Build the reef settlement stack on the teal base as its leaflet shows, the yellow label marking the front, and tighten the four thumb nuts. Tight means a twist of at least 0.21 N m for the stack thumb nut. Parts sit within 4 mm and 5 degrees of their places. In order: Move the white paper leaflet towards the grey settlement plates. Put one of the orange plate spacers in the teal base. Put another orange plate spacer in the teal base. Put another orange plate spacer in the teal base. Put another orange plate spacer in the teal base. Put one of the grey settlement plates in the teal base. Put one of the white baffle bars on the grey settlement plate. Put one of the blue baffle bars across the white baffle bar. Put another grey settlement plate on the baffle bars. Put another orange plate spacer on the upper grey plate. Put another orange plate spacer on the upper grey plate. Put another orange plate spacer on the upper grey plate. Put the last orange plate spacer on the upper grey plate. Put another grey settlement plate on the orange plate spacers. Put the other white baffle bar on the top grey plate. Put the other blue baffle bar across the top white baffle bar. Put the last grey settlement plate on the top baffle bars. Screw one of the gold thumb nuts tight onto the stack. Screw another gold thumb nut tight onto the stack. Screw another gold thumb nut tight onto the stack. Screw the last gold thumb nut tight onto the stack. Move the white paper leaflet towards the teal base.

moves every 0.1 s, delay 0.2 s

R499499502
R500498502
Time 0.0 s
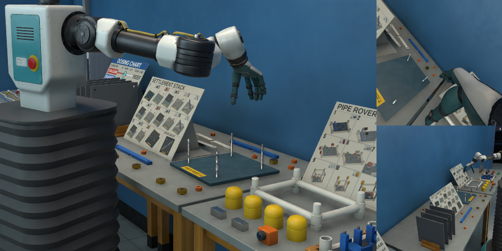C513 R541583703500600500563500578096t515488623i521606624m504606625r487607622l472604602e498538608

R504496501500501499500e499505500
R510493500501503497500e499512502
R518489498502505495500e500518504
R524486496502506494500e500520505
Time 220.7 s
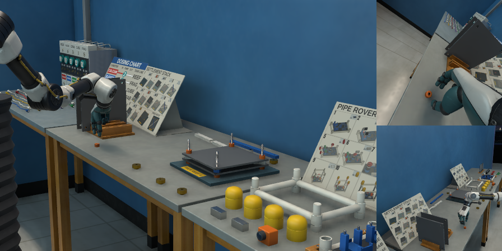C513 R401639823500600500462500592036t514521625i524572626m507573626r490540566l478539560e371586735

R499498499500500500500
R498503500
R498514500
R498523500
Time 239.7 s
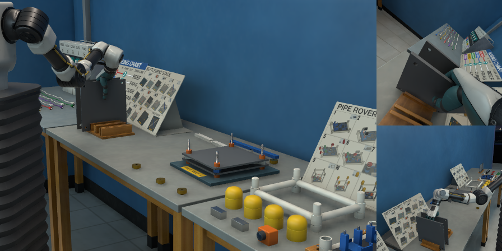C513 R398614895500600500446500584018t515530625i521563626m504563625r487564622l472566609e381577805

Rt500505500i500493500m500495500r500495500l500495500
Rt500505500i500494499m500495500r500494500l500495500
Rt500500499i500498499m500495500r500494500l500495500
Rt500505498i500495498m500500499r500492500l500492500
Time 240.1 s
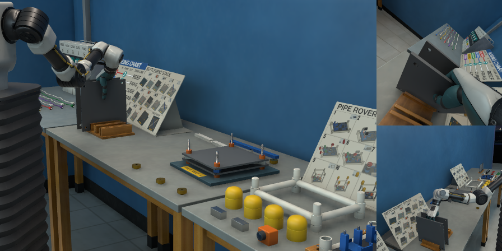C513 R398614895500600500446500584005t515536625i521555627m504556625r487557622l472559609e381577805

Rt501512496i500493498m500500499r500497499
Rt502519494i499491497m500499498r501497499
Rt502521493i499491497m500497499r501497499
Rr501497499l501498499
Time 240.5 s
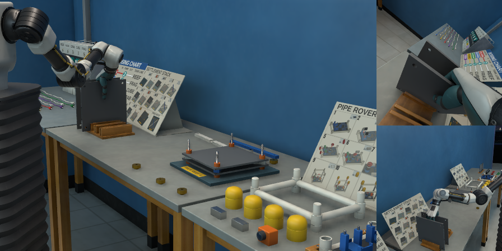C513 R398614895500600500446500584003t515535625i521552626m504554625r487552622l471551610e381577805

Rt502518493
Rr500496498
hold
R499496500
R499483500
R499467499500501499500
R499455498496505497500
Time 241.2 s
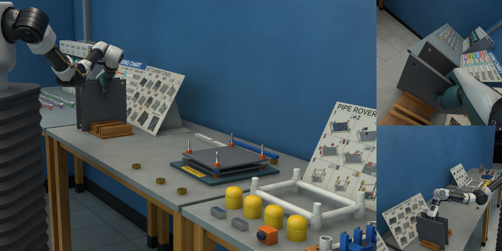C513 R398614895500600500446500584002t515536625i521552626m504553625r487552622l472551610e381577805

R497455496491509496500
R496461495487513495500
R495468494484516494500
R492474494482517495500
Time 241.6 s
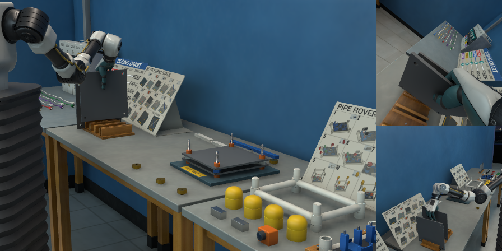C513 R398598894503600491453509588002t516536624i521553626m504553625r487551622l472550609e378571810

R489476496482518496500t500518494i499488496r501498499
R486479496483519498500
R483482497484519500500
R480485497484520502500
